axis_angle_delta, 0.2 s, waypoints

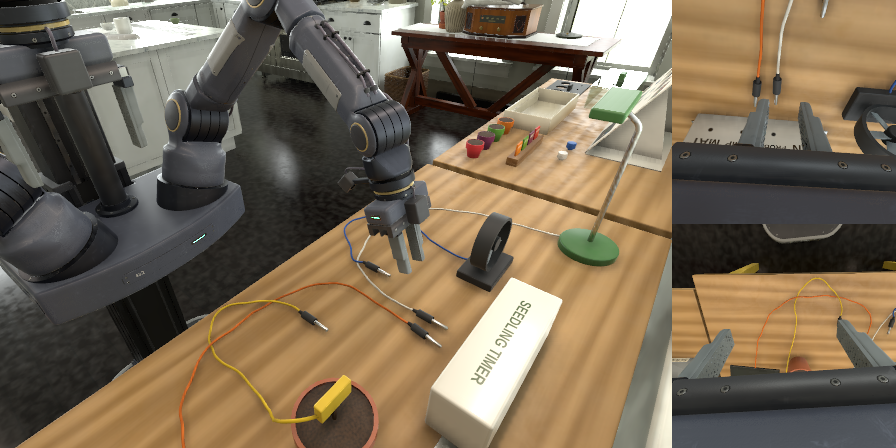R 354 -131 349, 0 0 -100, 0 100 0, 110. L 626 176 106, 32 -2 -95, 7 100 0, 31. Base. Camera 833 -281 529, -51 64 -58, 80 60 -3

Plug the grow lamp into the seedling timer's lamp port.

right position: 0.0 0.0 0.0; rotation: 0.10 0.99 0.01 0.1
left position: 2.6 -0.7 -3.7; rotation: 0.08 -1.00 0.00 1.4
base: 0.0 0.0 0.0
